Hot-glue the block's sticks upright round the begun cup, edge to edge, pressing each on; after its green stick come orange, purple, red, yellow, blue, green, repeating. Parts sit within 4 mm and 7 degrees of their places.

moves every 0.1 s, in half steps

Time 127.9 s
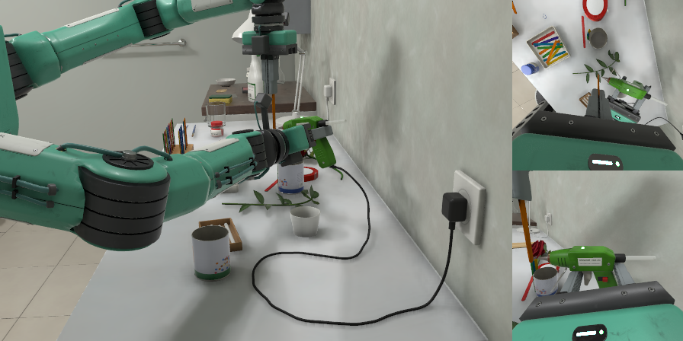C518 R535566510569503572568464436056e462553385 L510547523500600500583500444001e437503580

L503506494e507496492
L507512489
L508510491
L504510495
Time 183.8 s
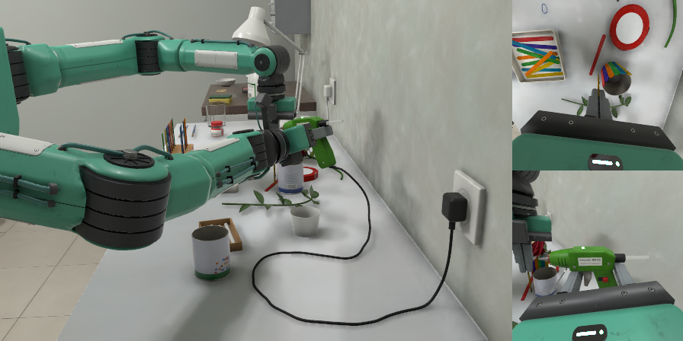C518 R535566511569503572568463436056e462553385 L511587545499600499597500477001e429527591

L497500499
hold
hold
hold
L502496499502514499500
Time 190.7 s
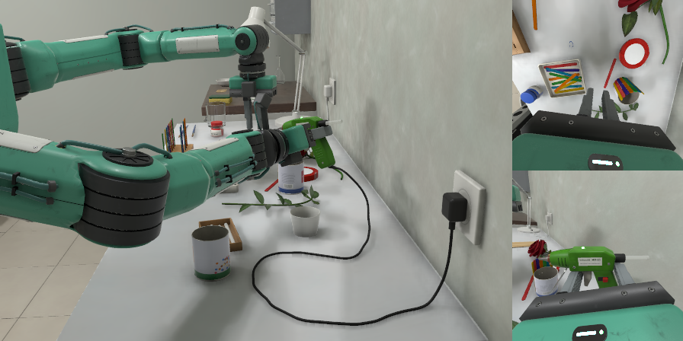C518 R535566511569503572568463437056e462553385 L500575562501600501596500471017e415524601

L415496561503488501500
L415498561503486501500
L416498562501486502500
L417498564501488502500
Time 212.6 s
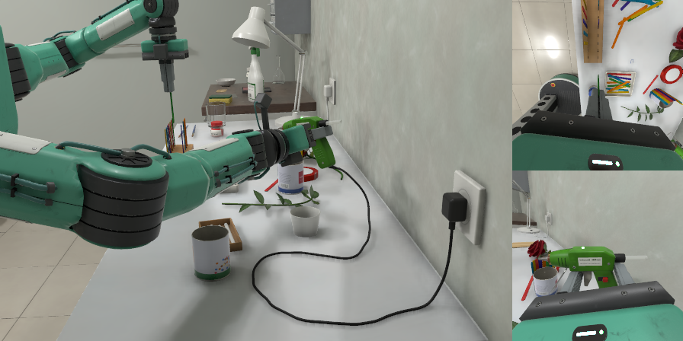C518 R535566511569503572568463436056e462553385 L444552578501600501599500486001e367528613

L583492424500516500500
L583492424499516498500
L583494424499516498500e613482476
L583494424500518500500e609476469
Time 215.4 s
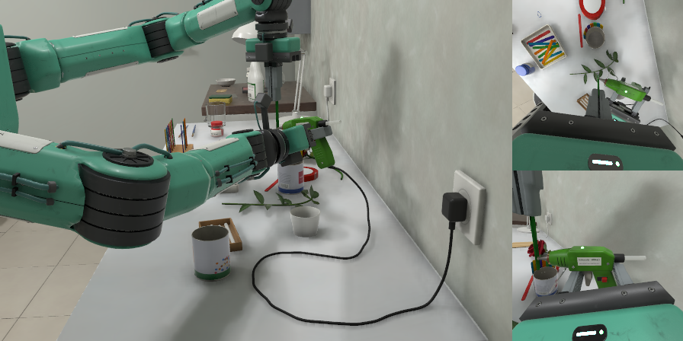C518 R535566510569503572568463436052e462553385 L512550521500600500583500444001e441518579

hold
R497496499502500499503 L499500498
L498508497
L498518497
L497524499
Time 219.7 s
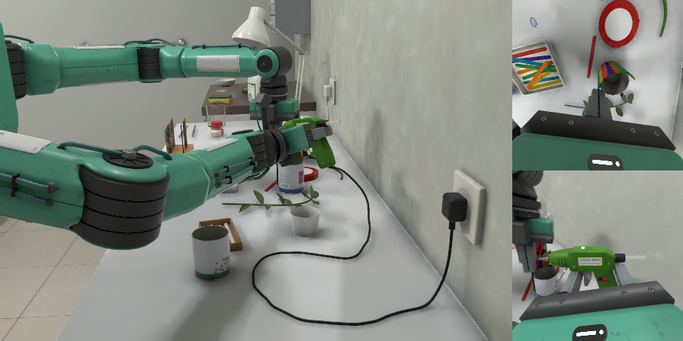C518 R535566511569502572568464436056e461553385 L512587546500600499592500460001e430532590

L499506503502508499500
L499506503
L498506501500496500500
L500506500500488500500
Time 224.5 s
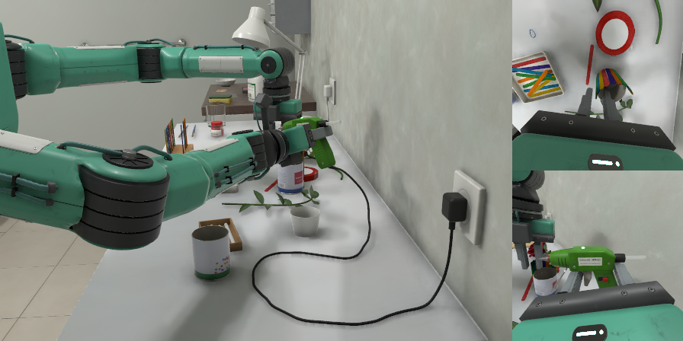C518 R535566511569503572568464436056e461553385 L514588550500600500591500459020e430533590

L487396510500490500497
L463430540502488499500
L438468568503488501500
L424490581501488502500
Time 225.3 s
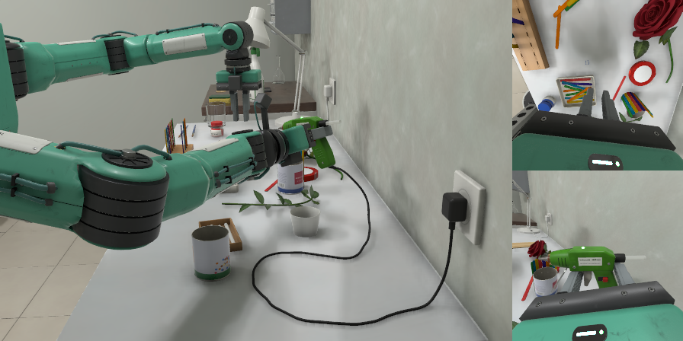C518 R535566511569502572568464436056e461553385 L489573580501600501597500477017e402528606

L422498582503490501500
L423498583503488501500
L423496583500488500500
L424496581500490500500
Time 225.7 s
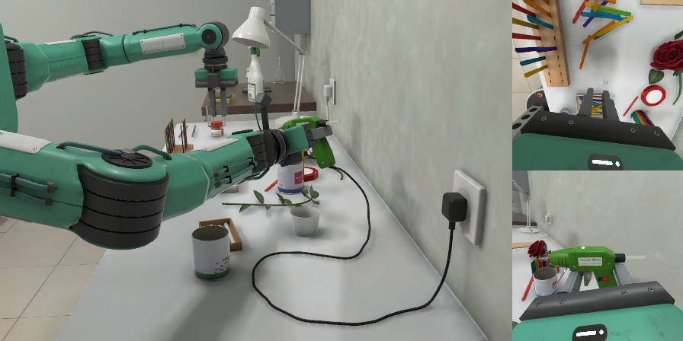C518 R535566511569502572568464436056e461553385 L473573599500600501599500485017e383528612

L424498581503490501500
L422498582503488501500
L423498583500488500500
L423496583500488500500
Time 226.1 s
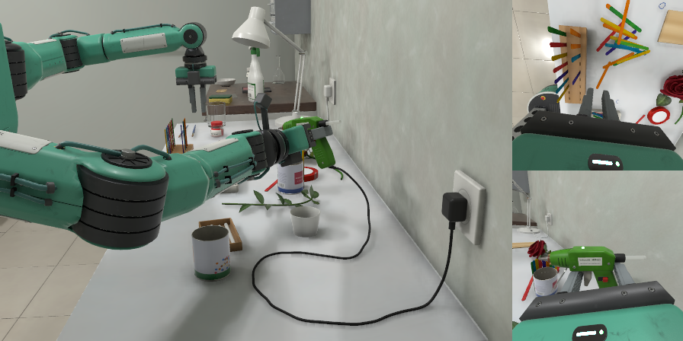C518 R535566511569502572568464436056e461553385 L457573617500600502600500493017e365526613

Re499502505 L426498580503488501500e440502495
L433510571503490501500
L445524557502490499500
L468532532500492500500
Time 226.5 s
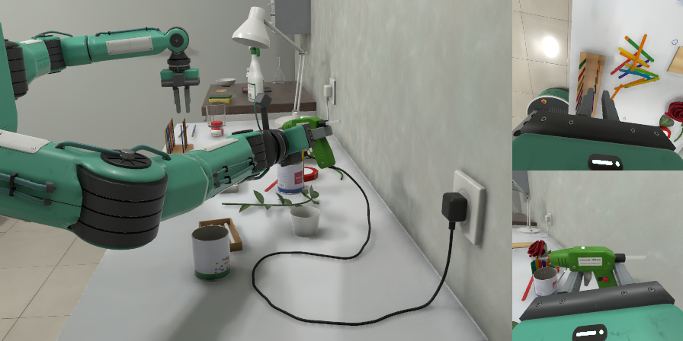C518 R535566511569503572568464436056e461553385 L444577632500600503600500502017e353526612

L489528509500496500500
L499516498
hold
hold
hold
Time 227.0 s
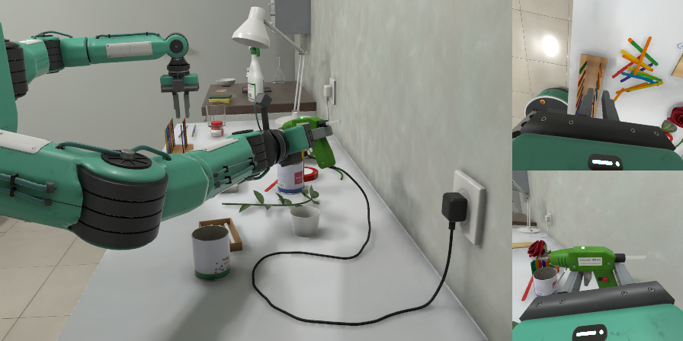C518 R535566511569503572568464436056e461553385 L443580632500600503600500503017e352526612

hold
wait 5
L501514497e507512500
L501530497503498501500
L499536498
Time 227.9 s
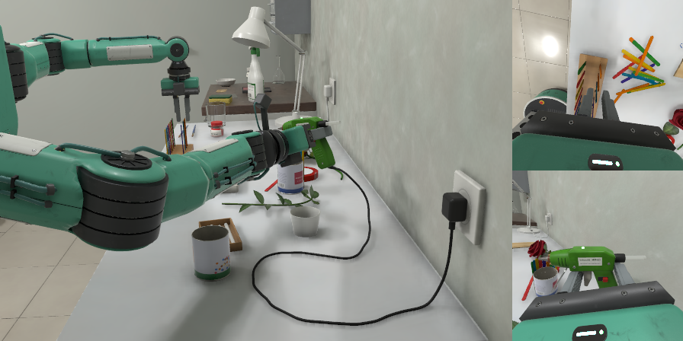C518 R535566511569502572568464436056e462554385 L444583632500600503600500503017e352528612

L499530498502500499500
L498518497
hold
hold
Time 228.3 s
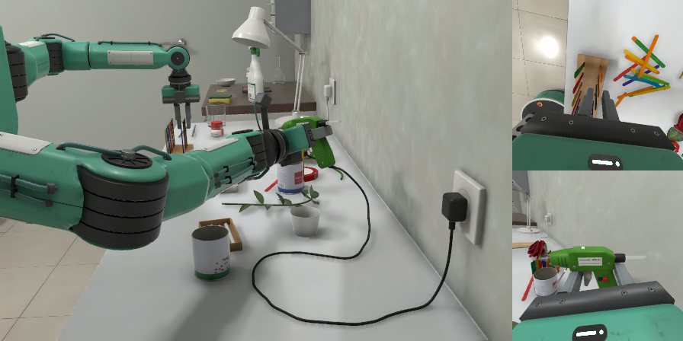C518 R535566511569502572568464436056e462554385 L444589632500600504600500503017e352527612

L499496498500500500483
hold
hold
hold
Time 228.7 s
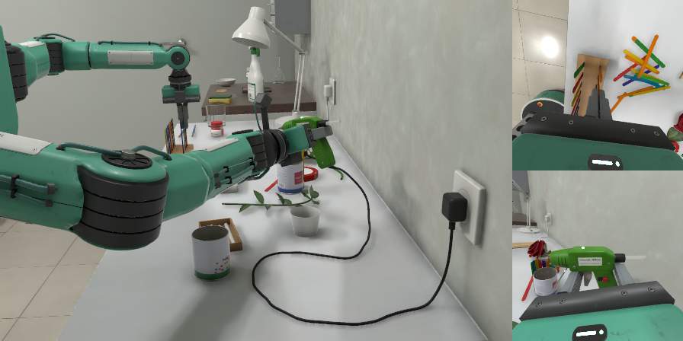C518 R535566511569502572568464436056e462554385 L444588632500600504600500503001e352527612

L497496499
L498492501497500499500
L499484503495500499500
L498464501
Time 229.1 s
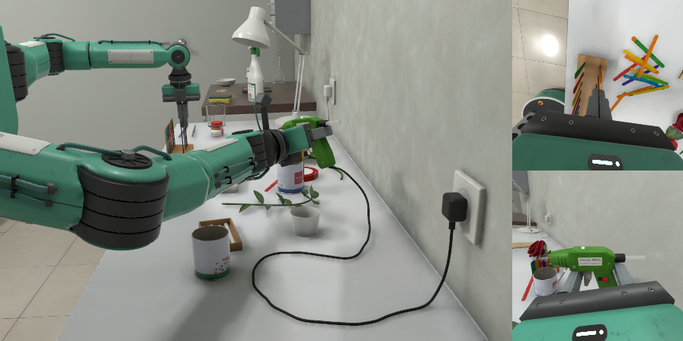C518 R535566511569503572568464436056e462554385 L444587633500600502600500503001e352527612

L497440499
L498414497
L498398497500502500500
L498392497500508500500
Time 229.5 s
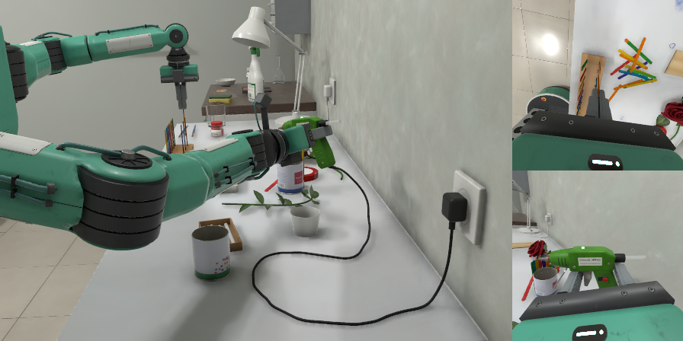C518 R535566511569502572568464436056e462554385 L444570633500600502600500502001e353527612

L501394490500512500500
L518416464500514500500
L536444435501516502500
L550470414501516502500
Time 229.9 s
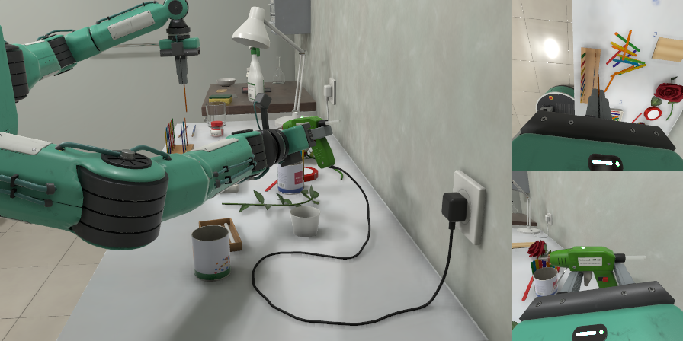C518 R535566511569502572568464436056e462554385 L448553625500600502600500492001e360527613

L555486406500514500500
L554494405498512501500
L552494406498512501500
L552496406499514498500
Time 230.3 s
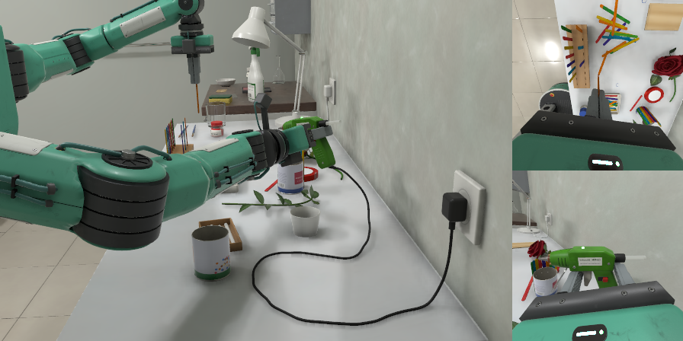C518 R535566511569502572568464436056e462554385 L460551605500600502598501482001e372527613

L555496404499514498500
Re500500504 L554494405500512500500e576492491
L554494405498512501500
L554492405499514498500
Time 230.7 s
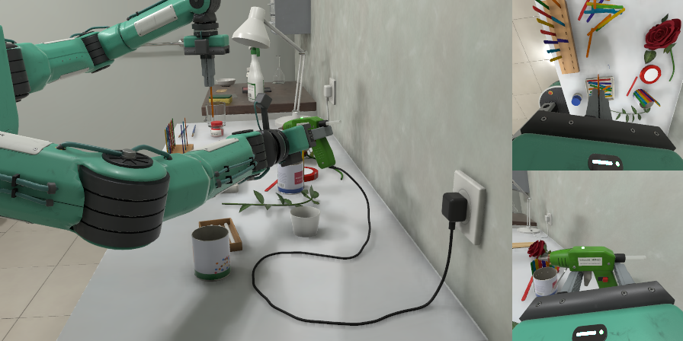C518 R535566511569502572568464436056e462553385 L472550584500600501596501472001e388526611

L554496405500514500500
L554494405500514500500
L554494405497512499500
L554494405497512499500
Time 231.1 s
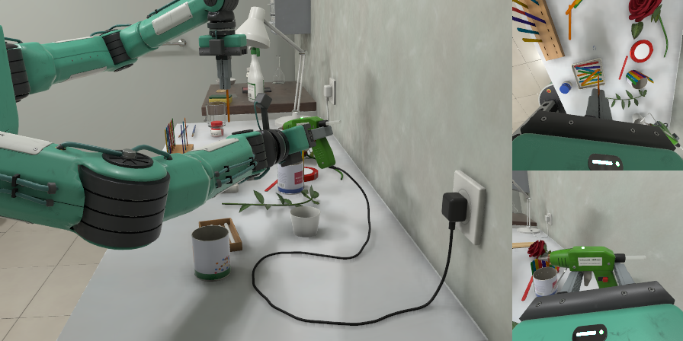C518 R535566511569503572568464436056e462553385 L484550564500600501593501463001e406525605

L554494405500514500500e586488457
L554494405500514500500
L554494405499512498500e579482450
L552494406499512498500e575472445
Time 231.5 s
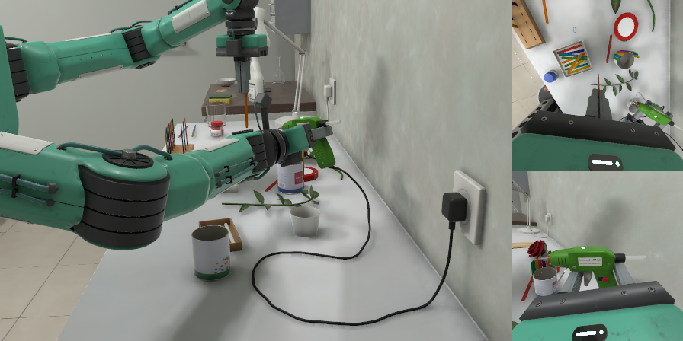C518 R535566511569502572568464436056e462553385 L496549543499600500589501454001e424522595

L551492408499512498500e573478442
L547494422500512500500e565488444
L543498438500510500500
L534498459499506498500
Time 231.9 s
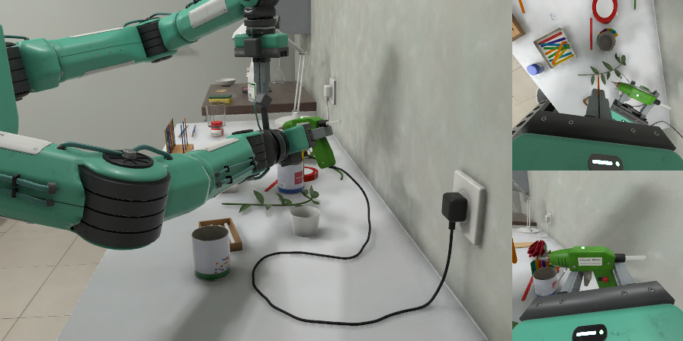C518 R535566510569502572568464436056e462553385 L507548526499600500584501446001e437518583

L525496476499504498500
L512496489
L501498495
hold
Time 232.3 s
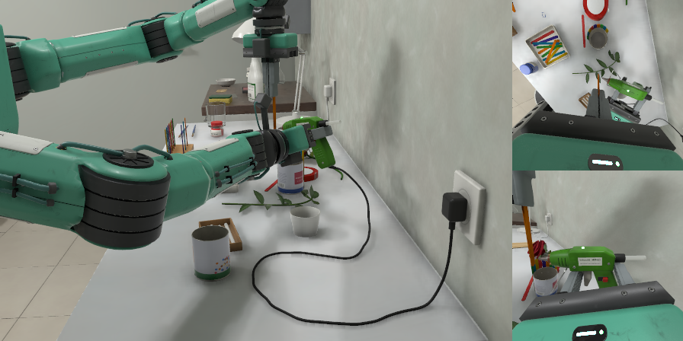C518 R535566511569502572568464436056e462553385 L510548523500600500583500445001e441518579

hold
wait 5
L501500495
L507502489500502500500
L506504490
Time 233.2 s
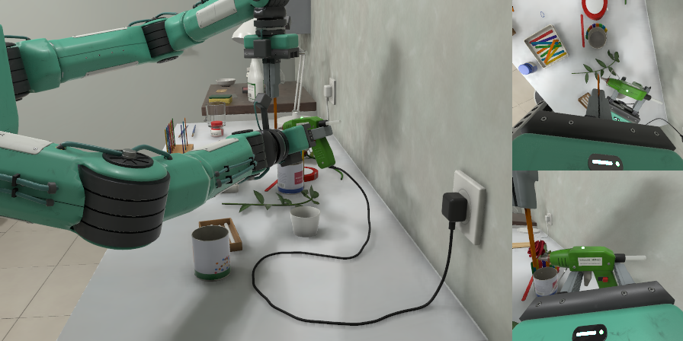C518 R535566511569502572568464436056e462553385 L511549522500600500583500445001e441518579

L503506494
hold
hold
R499496498500500500490
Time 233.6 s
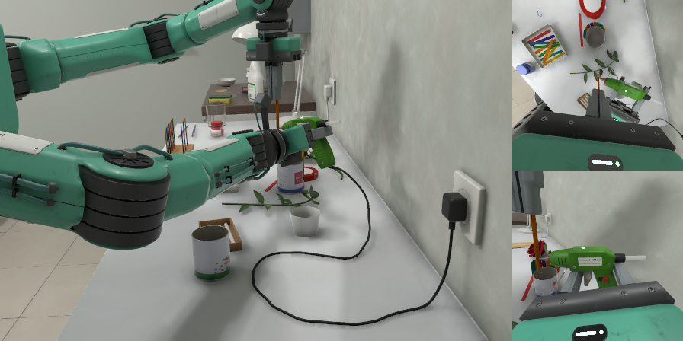C518 R535566511569503572568464436056e462553385 L512550521500600500583500444001e442518578

hold
hold
R496496498
R496496498500500500503 L496500498
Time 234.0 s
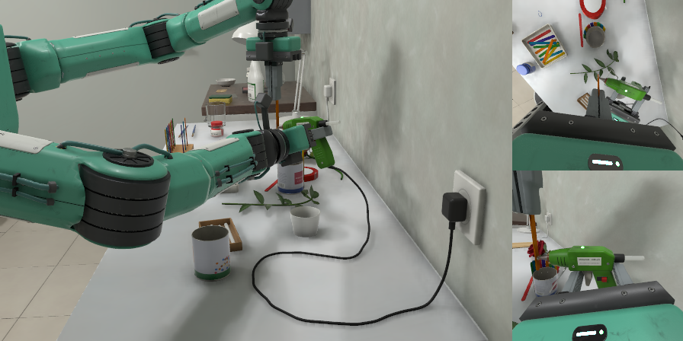C518 R535566511569503572568464436052e462553385 L512550521500600500583500444001e442518578

L496508498
L499518498
L499526498
L499528498
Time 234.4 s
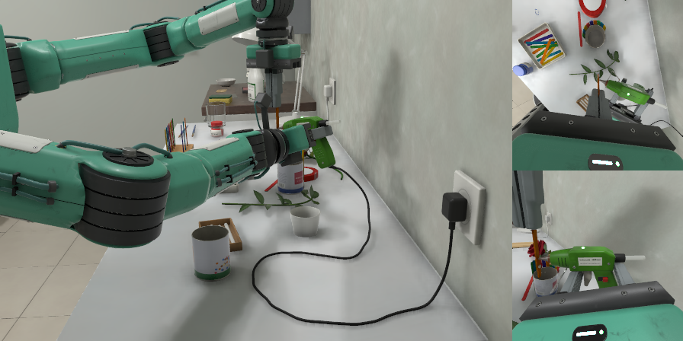C518 R535566511569503572568464436055e462553385 L512555521500600500583500444001e442520579

L497524499
L496518498
L498510497
hold
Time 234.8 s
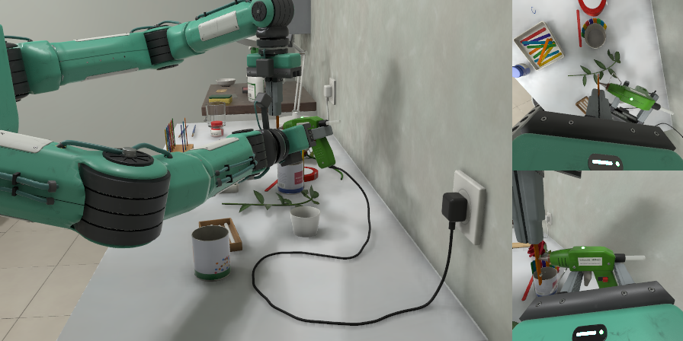C518 R535566511569503572568464436055e462553385 L512559521500600500583500444001e441523579

hold
R497498499502500499491
hold
hold
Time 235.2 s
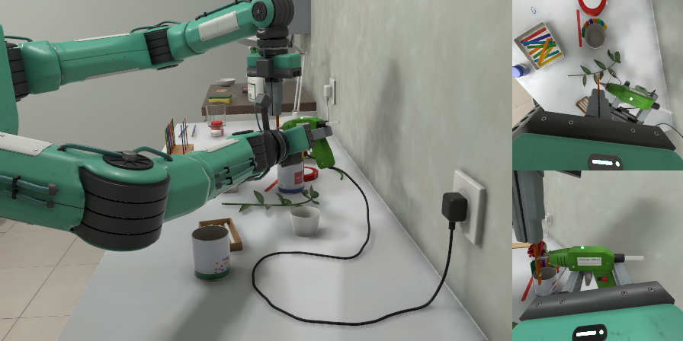C518 R535566511569502572568464436053e462554385 L512559521500600500583500444001e441523579

hold
R496496498500500500503
L498502497
L496504500
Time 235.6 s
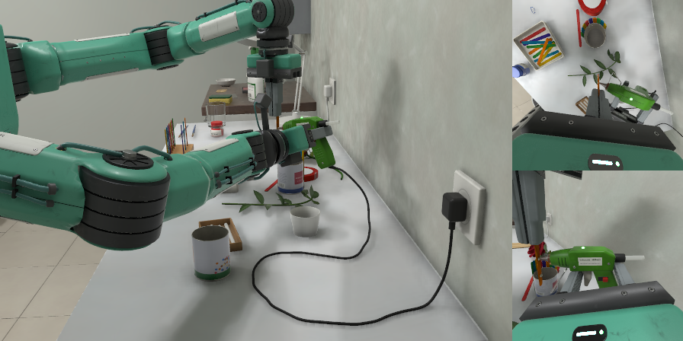C518 R535566511569502572568464436056e462553385 L512559521500600500583500444001e441523579

L485504513500498500500
R499496498 L475502533500494500500
L475496565500484500500e460502539
L482496589500476500500e453500543
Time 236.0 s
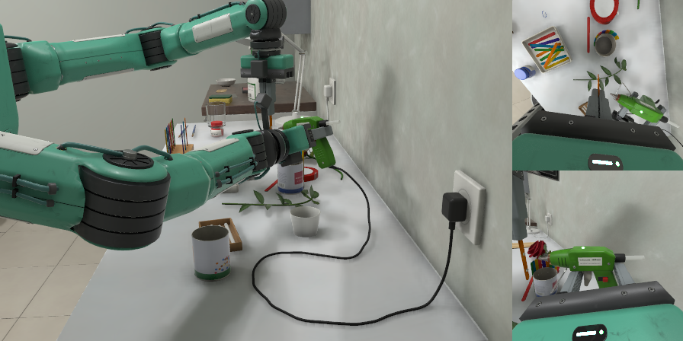C518 R535566511569502572568464436056e462553385 L508560532500600500587500451001e436523585

L488516592500470500500e454510540
L490542579500468500500e462516531
L495570547500470500500
L502586515500474500500
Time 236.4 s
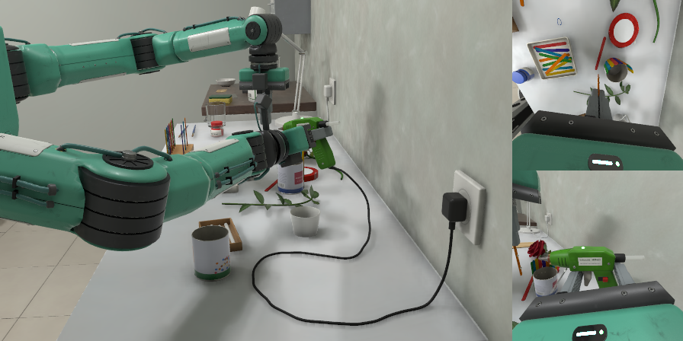C518 R535566511569502572568464436056e462554385 L507571546500600499596500472001e427527593

L508580498500484500500
L513564495500494500500
L514546496
L511532496
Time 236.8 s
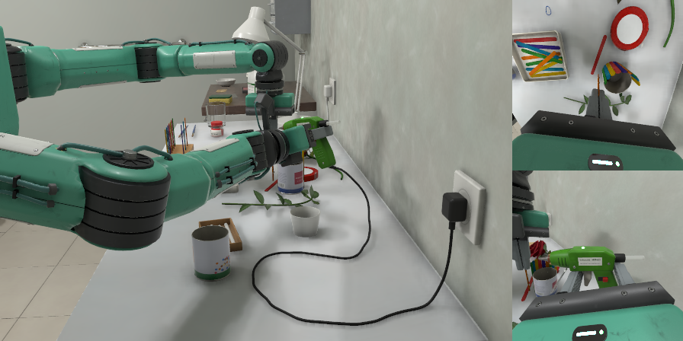C518 R535566511569502572568464436056e462553385 L510584546499600499597500477001e428533592

L505516497
hold
hold
hold
L499496498
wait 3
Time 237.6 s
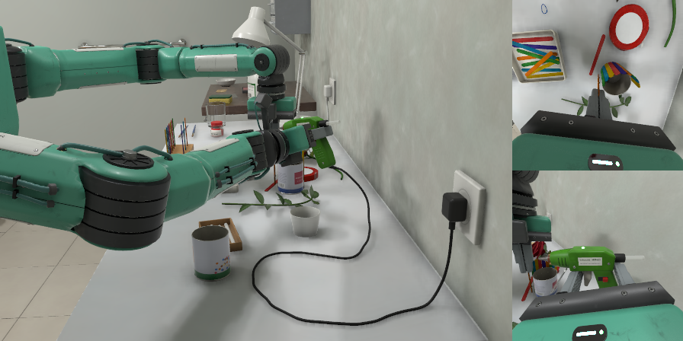C518 R535566511569502572568464436056e462553385 L511586545500600499597500477001e429533591

L502496499500514500500
L505496501500526500500
L504498500500522500500
L503502498
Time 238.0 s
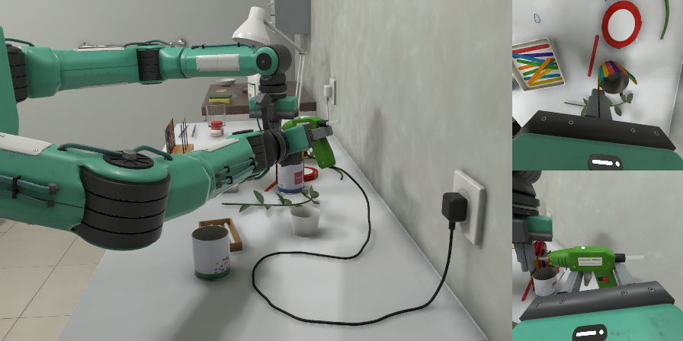C518 R535566511569502572568464436056e462553385 L512586546499600499593500464001e430534590

L502504499502508499500
L499506503502510499500
L498506504500508500500
L499506503
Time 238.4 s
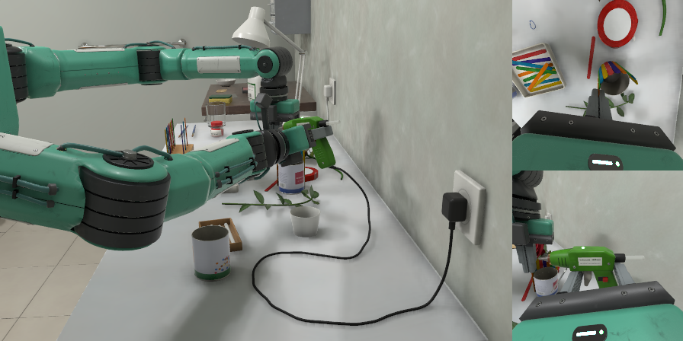C518 R535566511569502572568464436056e462553385 L512588547499600499591500459001e430534590

L500506500500496500500e504500495
L500506500500490500500e505498497
L500506500500484500500
L500504500500482500500
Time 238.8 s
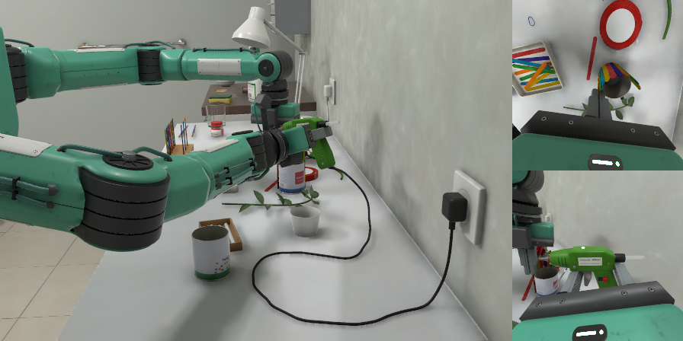C518 R535567511569503572568464436056e462554385 L513590547499600499594501465001e430534590

L503498498499482498500
L501500497502484499500
hold
L499498498500498500529
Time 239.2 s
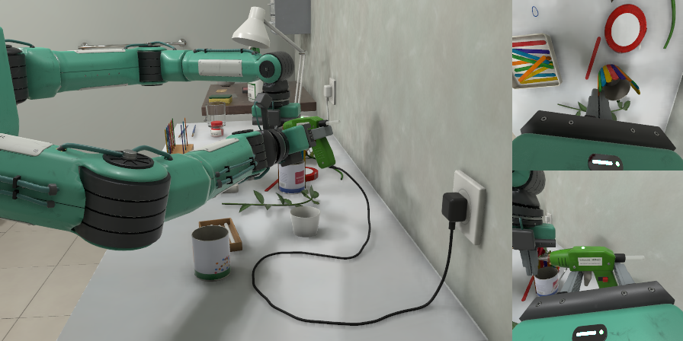C518 R535566511569502572568464436056e462553385 L513590547500600499597500475001e430534590

hold
hold
hold
L497498499
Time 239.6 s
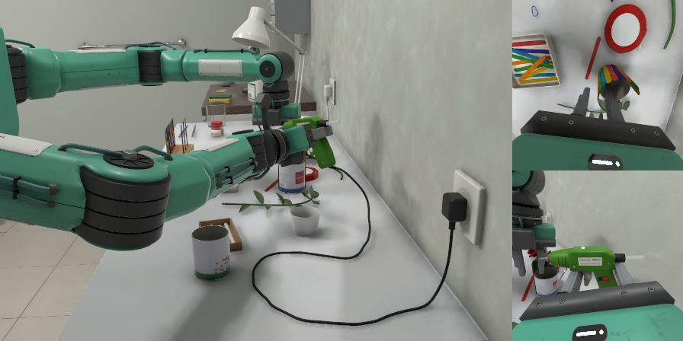C518 R535566511569502572568464436056e462553385 L513590547500600499597500475030e430535590

L500506504502498499500
L502514508502494499500
L504532507
L502544503502498499500
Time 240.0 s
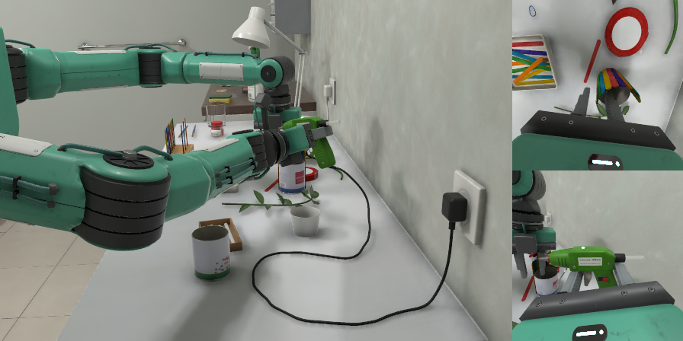C518 R535566511569502572568464436056e462553385 L514595549500600499597500478030e430536590

L499538503
L498526501
hold
L498500497
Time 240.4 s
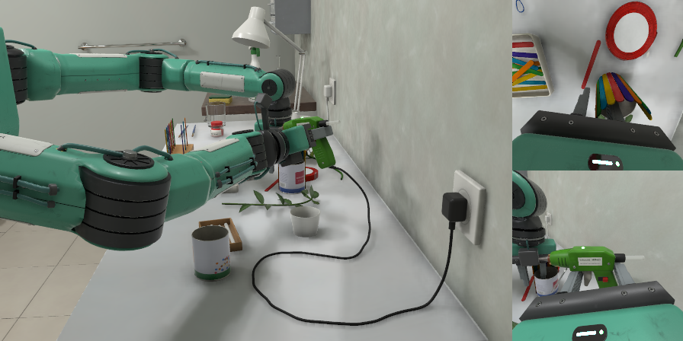C518 R535566511569502572568464436056e462553385 L514601549500600500598500478030e430539590

L498498497500500500478
hold
hold
L497496499
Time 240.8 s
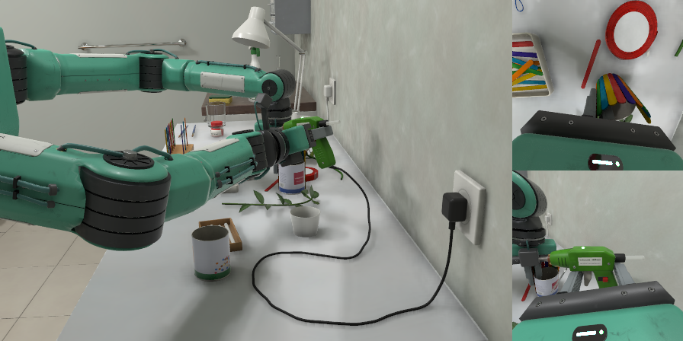C518 R535566511569502572568464436056e462553385 L514601549500600500598500478007e430539589

hold
L498496501500508500500
L498496501500514500500
L497498502500516500500
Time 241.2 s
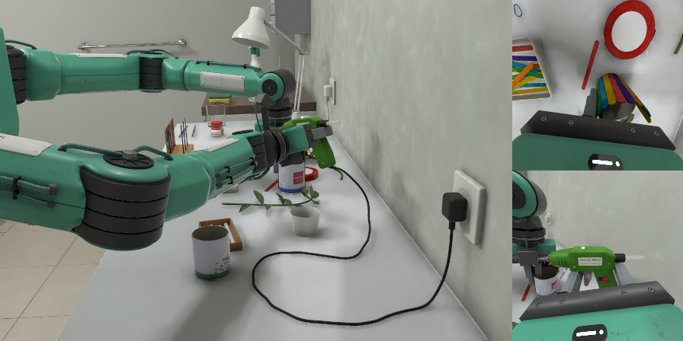C518 R535566511569502572568464436056e462553385 L514601549500600500597500474007e430539590

L498498504500518500500
L499496503502518499500
L498496501502516499500e502496496
L497496499500510500500
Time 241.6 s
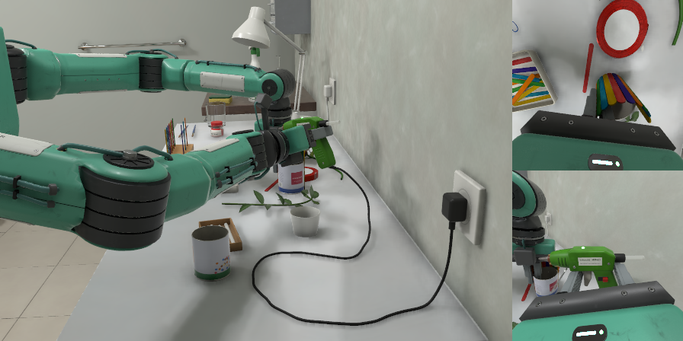C518 R535566511569502572568464436056e462553385 L514601550500600500592500462007e430538590

hold
hold
hold
hold
hold
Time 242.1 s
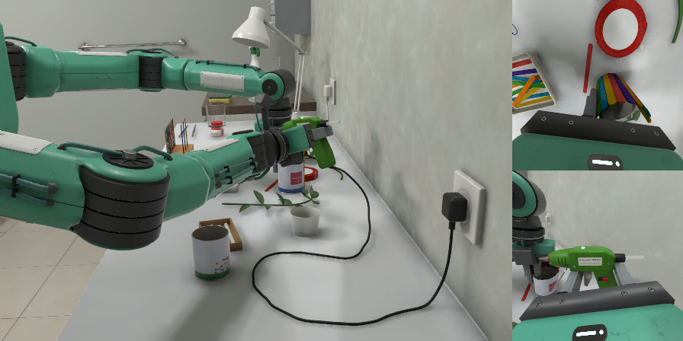C518 R535566511569502572568464436056e462553385 L514601550500600500591500459007e430538590

L497498499500500500513
hold
hold
L499496498
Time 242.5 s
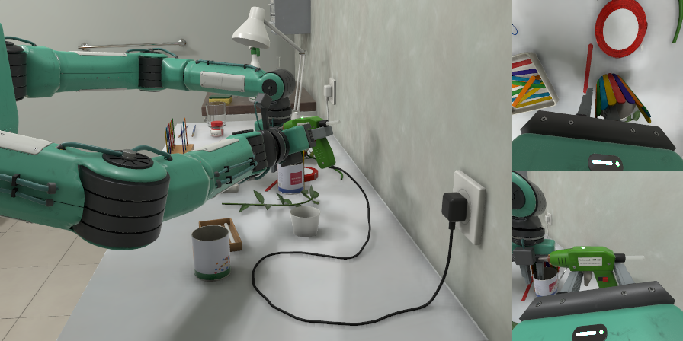C518 R535566511569502572568464436056e462553385 L514601550500600500591500459020e430538590

L499488498
L498476497
L496454498
L496428498
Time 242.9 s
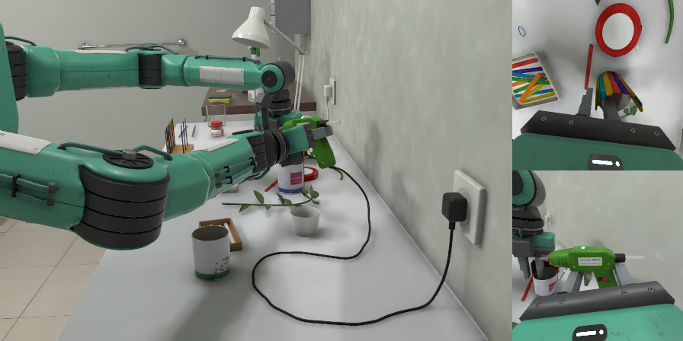C518 R535566511569502572568464436056e462553385 L514594550500600500591500459020e430537590

L496408500500498500500e503468501
L491396505502492499500e498462504
L471414521502488499500e482468517
L443452545502486499500
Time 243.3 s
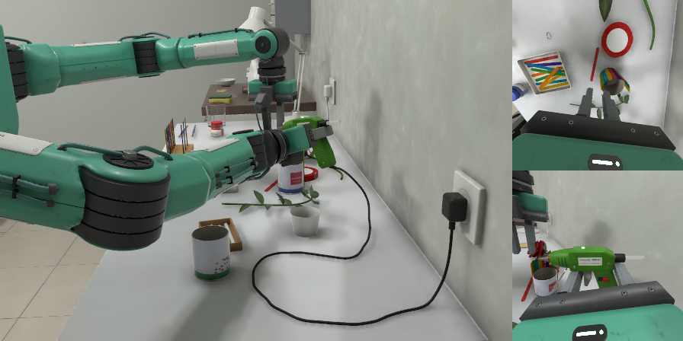C518 R535566510569502572568464436056e462553385 L510576554501600501594500465020e427529592

L422484566500486500500
L416494571500486500500
L415498569501488502500
L416498567503488501500
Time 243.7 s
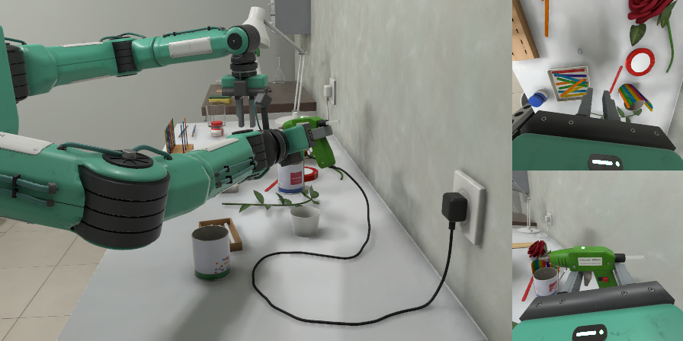C518 R535566511569502572568464436056e462553385 L493575570501600501597500475020e409529604

L416498567503488501500
L417498568500488500500
L415498569500486500500
L417498568501486502500
